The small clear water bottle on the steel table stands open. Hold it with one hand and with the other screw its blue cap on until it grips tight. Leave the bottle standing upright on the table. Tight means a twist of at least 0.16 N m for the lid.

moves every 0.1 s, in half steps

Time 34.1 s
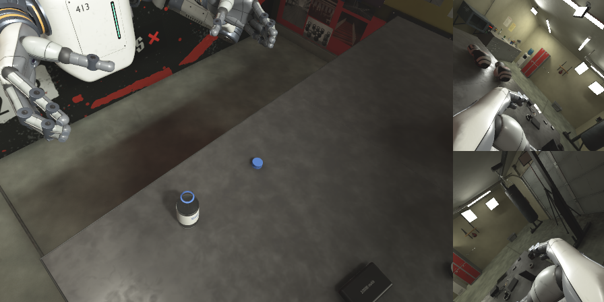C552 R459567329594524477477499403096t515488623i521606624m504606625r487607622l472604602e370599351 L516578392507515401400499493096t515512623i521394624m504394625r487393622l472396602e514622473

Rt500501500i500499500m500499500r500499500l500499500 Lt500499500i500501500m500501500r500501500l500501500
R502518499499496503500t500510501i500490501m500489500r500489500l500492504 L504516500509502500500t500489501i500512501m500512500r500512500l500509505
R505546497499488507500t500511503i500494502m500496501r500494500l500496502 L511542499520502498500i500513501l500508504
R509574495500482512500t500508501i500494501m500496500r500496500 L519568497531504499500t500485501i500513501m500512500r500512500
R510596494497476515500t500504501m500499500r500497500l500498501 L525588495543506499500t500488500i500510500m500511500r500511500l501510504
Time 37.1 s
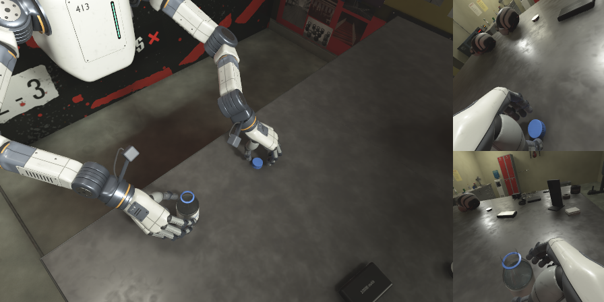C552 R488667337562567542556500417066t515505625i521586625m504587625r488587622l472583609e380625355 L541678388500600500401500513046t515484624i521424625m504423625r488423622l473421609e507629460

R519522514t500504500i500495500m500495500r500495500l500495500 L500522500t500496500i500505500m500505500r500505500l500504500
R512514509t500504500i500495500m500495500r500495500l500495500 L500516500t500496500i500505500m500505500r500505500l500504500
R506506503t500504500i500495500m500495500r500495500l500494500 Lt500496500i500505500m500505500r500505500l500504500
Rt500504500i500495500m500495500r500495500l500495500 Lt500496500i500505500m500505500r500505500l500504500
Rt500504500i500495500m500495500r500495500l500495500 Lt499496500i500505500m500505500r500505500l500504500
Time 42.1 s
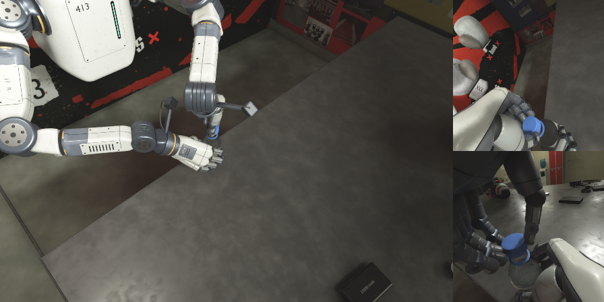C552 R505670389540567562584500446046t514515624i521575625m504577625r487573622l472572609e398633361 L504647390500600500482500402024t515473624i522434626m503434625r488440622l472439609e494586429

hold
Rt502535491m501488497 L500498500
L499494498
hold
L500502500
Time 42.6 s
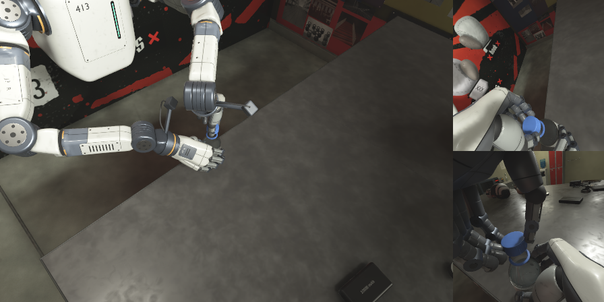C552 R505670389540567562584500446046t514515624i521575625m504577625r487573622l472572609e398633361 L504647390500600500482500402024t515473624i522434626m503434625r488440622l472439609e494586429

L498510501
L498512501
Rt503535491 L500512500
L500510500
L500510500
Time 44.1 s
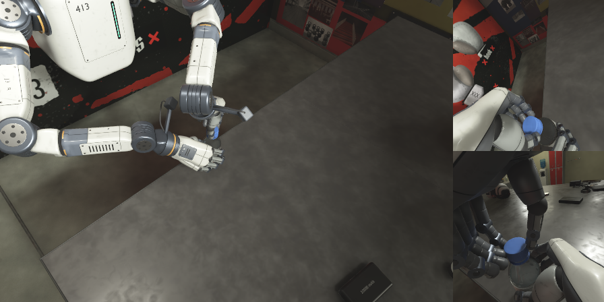C552 R505670389540567562584500446046t515515624i521575625m504577625r487573622l472572609e398633361 L504650390500600499469499405024t516474624i522435625m503435625r488440622l472439609e495587429

L497502499498578501500
L497502499500596500500e520456532
L497502499500606500500
L496502500501608502500
L497502502501608502500e543482561
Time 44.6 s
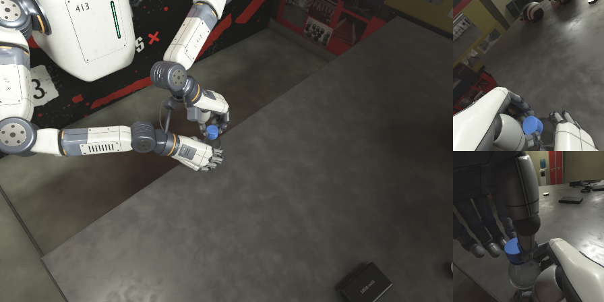C552 R504670389540567562584500446046t515515624i521575625m504577625r488572622l472572609e398633361 L504650390500600500405500469024t516474624i522435625m503435625r488440622l472439609e501577439

L497502502501608502500t502469488i498521492m502510497
L495502503499606503500
L496504505499608503500
L496504505500608500500e540500592
L496504505500606500500
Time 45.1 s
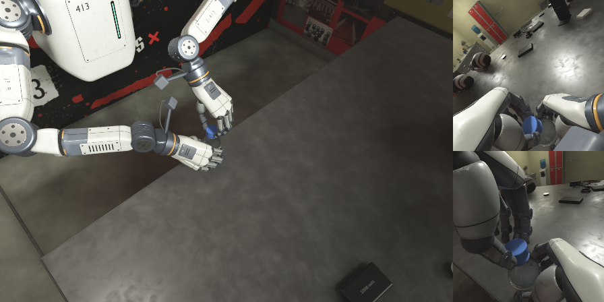C552 R504670390540567562584500446046t515514624i521574625m504576625r488572622l472572609e398633361 L503650390501600499425501566024t516474624i520434625m505434625r488440622l472439609e513575461

L498504505501596502500
L501504506501584502500e512504562
L500506504502576503500t501469488i500521493
L500506504502564503500
L502504503501556502500
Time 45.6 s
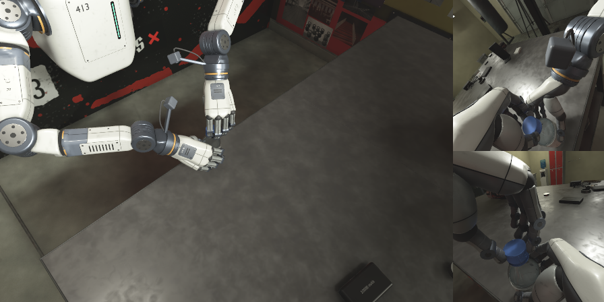C552 R504670390540567562584500446046t515514624i521574625m504576625r488572622l472572609e398634361 L503650391500600499490501599024t515473624i520434625m505434626r488440622l472439609e516576476

L502506503501552502500e510526513
L502506503501552502500e515552515
L504506503503556501500e515566506
L504506503503562501500
L502506503504564503500
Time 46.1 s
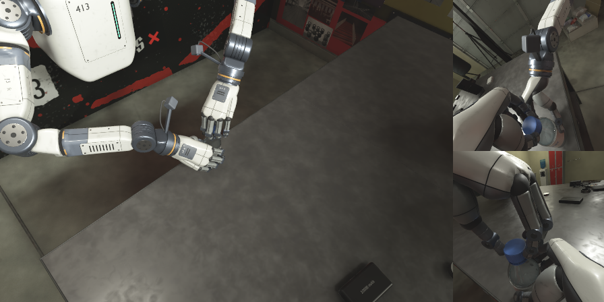C552 R505670389540567562584500446046t516514624i521575625m504576625r488572622l472572609e398633361 L504650391501600498543501590024t515473624i521434626m505434626r488440622l472439609e519588478

L500506504504572503500
L502506503504586503500
L502506503504592503500
L501506502503594501500e479520413
L501504502503588501500
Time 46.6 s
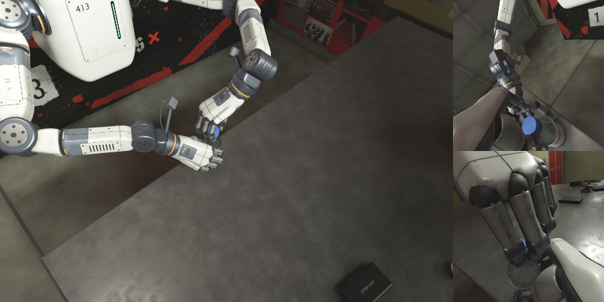C552 R505670389540567562584500446046t516514624i521575625m504576625r488572622l472572609e398633361 L504650391501600498595500531024t515473624i521434625m505434626r488440622l472439609e517596462

L503504501503580501500
L501504502503570501500e466502423
L501504502504564500500
L500504500504560500500
L500504500503554501500t498469488m500510496
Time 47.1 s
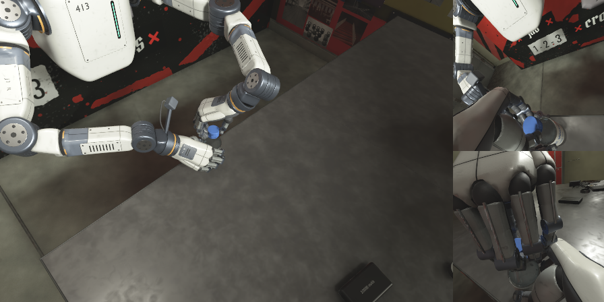C552 R505670389541567562584500445046t517514624i521575625m504576625r488571621l472572609e398633361 L504650391500600498595500470024t520474624i520434626m505436625r488440622l472439609e508597443

L500504500503542501500
L499504503502522499500t494469488
hold
Lt492469488
hold
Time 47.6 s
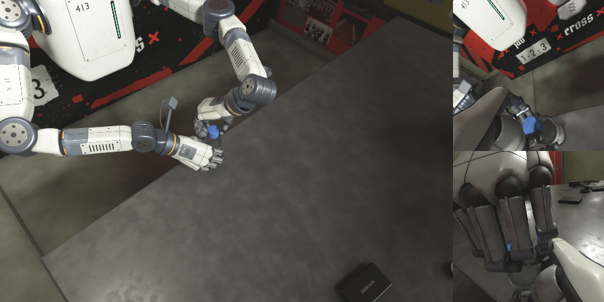C552 R505670389541567562584500445046t518515625i521575625m504576625r488571621l472572609e398634361 L504650391500600498590499456023t521473624i520434626m504436625r488440622l472439609e504598438

Rt499535490m500489497 Lt495483495i500512496m501505498
Lt500498500i500501500m500501500
Lt500502500i500498500m500498500r500498500l500498500
Lt500504500i500496500m500496500r500495500l500495500
L498494501t498508500i500492500m500490500r500486500l501490500
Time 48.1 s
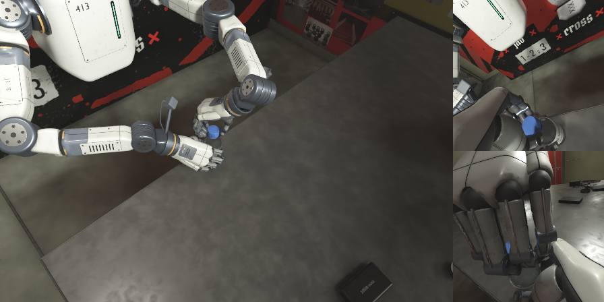C552 R505670389540567562584500445046t516515624i521575625m504576625r488572622l472572609e398633361 L504650391500600499590499456030t522477624i520431626m504433625r488437622l472436609e504598438

L500478500503500501500t495518499i500481499m500484500r500480500l500482501
L501456502495496498500t495514500i501486500m500483500l499481500
L503438505481486495500t496508500m500489500r500488500l500485499e543458556
R497494495500502500500 L512430514470476491500m500496500e556452588
R495484482500506500500 L526434527466472492500t499500500e552460611
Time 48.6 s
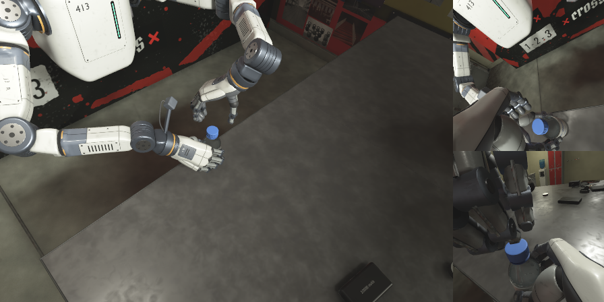C552 R504669388541567562583500445046t516515624i521575625m504576625r488572622l472572609e398633361 L507636392506598483594489468061t516491624i521415626m504415625r488416622l472414609e511590449

R490480465500510500500 L537448534461470492500
R483486441500514500500 L547464540460470490500
R478492423500516500500 L555476545460470490500
R475496413500518500500 L558480548460470490500
R474498412500520500500 L555486545465474490500
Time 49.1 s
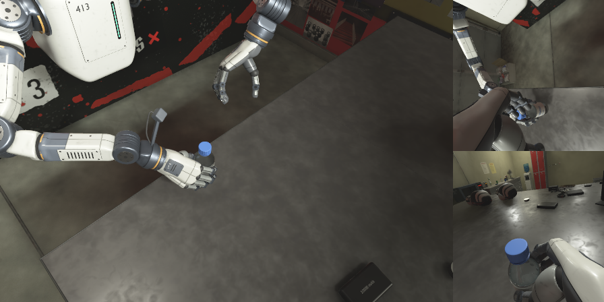C552 R499666369550567555574500433046t516515624i521575625m504576625r488572622l472572609e390630357 L522627403525584453596474504061t516491624i521415626m504416625r488416622l473414609e519589483

R475500413500520500500 L544490535470480491500
R475502413501518502500 L528494521481486495500
R473500410501520502500 L512498509492492498500
R474502416500518500500
R479508429500516500500
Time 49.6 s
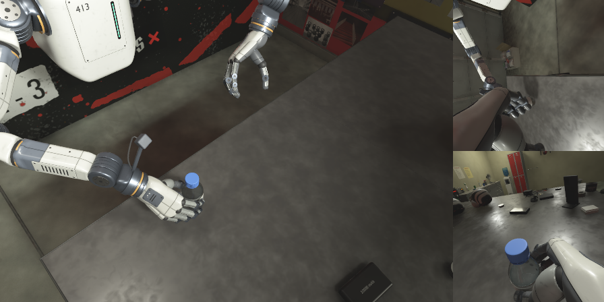C552 R492666345559567546561500421046t516515624i521575625m504576625r488572622l472572609e384626355 L527625406533577445594471516061t516491624i521415626m504416625r488416622l473414609e518591496

R484512447500514500500t500535491m501489497r501495499
R490516466500510500500
R495514482
hold
hold
